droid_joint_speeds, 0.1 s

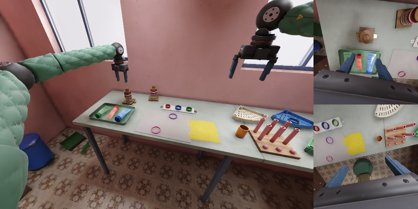R joints 121 49 -99 106 -67 98 -123, 711 -235 375, 0 0 -100, 0 -100 0, 110. L joints 105 54 -98 80 97 -95 -163, 885 482 226, 0 0 -100, -14 -99 0, 60. Torso joints 564. Base. Camera 150 23 543, 81 21 -55, 25 -97 0

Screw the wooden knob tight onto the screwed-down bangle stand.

done
